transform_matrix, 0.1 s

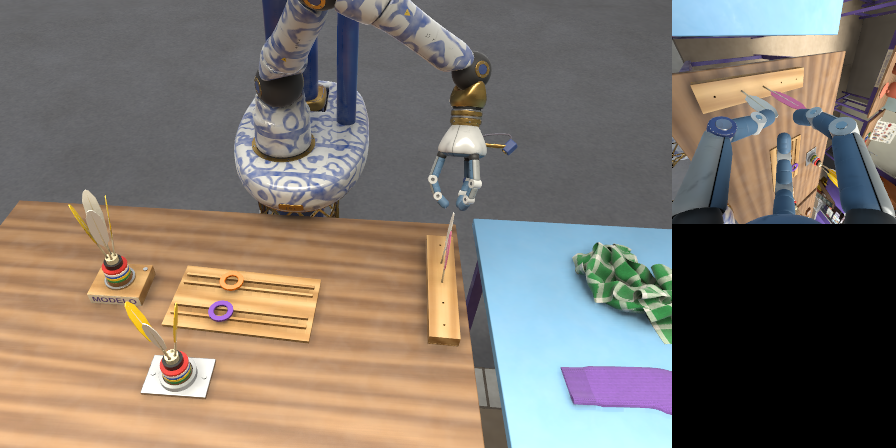R 355 392 199, 58 -4 -81, 67 -54 50, 26, tips 0 -20 146, 18 10 146, -18 11 146. Base. Camera 1155 207 885, -72 -5 -69, -7 100 1
matrix: 0.460 0.670 0.583 0.355 0.838 -0.544 -0.036 0.392 0.293 0.505 -0.812 0.199; gripper: 0.026; thumb: 0.000 -0.020 0.146; index: 0.018 0.010 0.146; middle: -0.018 0.011 0.146
base: 0.000 0.000 0.000

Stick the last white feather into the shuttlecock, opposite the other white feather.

matrix: 0.440 0.689 0.576 0.356 0.854 -0.519 -0.033 0.391 0.276 0.506 -0.817 0.191; thumb: 0.000 -0.021 0.146
